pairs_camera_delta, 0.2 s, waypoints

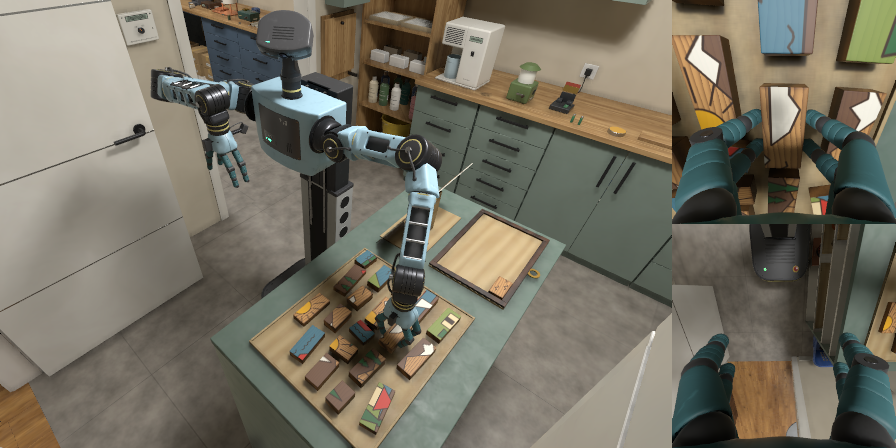R -323 -155 1101, -2 75 66, 74 46 -50, 112, tips 19 -66 131, 19 66 131, -19 66 131, -19 -66 131. L 165 297 1008, -2 75 66, 74 45 -49, 41, tips 19 28 131, 19 -29 131, -19 -29 131, -19 28 131. Base. Camera 1787, 2 -75 -66

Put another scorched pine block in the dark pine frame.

R: position x=+0 y=+0 z=+0 | L: position x=+34 y=-22 z=-27 rotation rx=+0.1 ry=-0.1 rz=+0.0 grip=-16 thumb thumb_x=+0 thumb_y=-10 thumb_z=-3 index index_x=+0 index_y=+16 index_z=-4 middle middle_x=+0 middle_y=+16 middle_z=-4 ring ring_x=+0 ring_y=-15 ring_z=-4 | base forward=+0 left=+0 turn_left=+0.0
